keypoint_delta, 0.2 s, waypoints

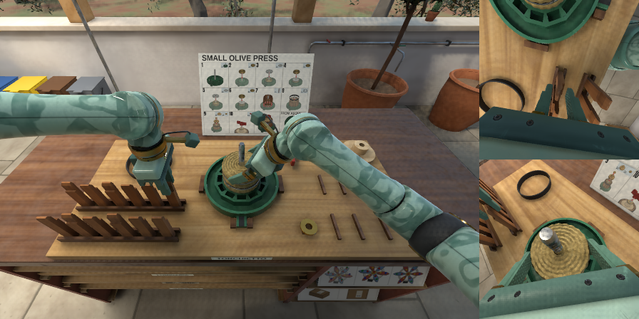R 11 423 360, -57 76 30, 47 0 88, 105. L -180 417 291, 0 100 -1, 0 -1 -100, 26. Base. Head 0 48. Camera 553, 0 74 67, 100 0 0

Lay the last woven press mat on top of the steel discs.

R501501501498501495502501503 L500500500500501527500501475 B500500500
